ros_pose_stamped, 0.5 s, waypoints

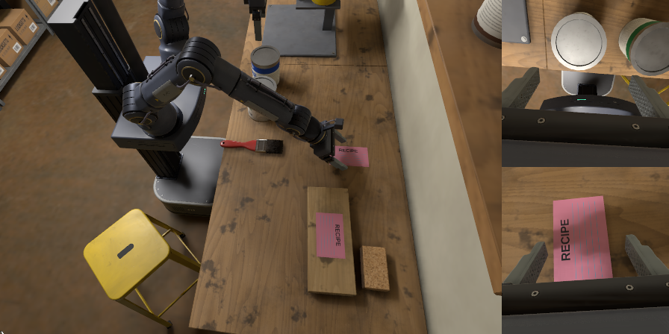R 731 -266 28, 70 -1 -71, -1 -100 0, 96. L 437 66 258, 0 0 -100, 0 -100 0, 110. Camera 558 -795 850, -13 48 -87, 99 12 -8
right_pose: {position: {x: 0.7309, y: -0.2658, z: 0.0280}, orientation: {x: 0.925, y: -0.004, z: 0.380, w: 0.001}}
right_gripper: {position: 0.0958}
left_pose: {position: {x: 0.4365, y: 0.0664, z: 0.2582}, orientation: {x: -1.000, y: 0.000, z: 0.001, w: 0.000}}
left_gripper: {position: 0.1100}

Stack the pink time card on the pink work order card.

right_pose: {position: {x: 0.7351, y: -0.2575, z: 0.0204}, orientation: {x: 0.925, y: -0.005, z: 0.380, w: 0.001}}
left_pose: {position: {x: 0.4366, y: 0.0663, z: 0.2582}, orientation: {x: -1.000, y: 0.000, z: 0.000, w: 0.000}}
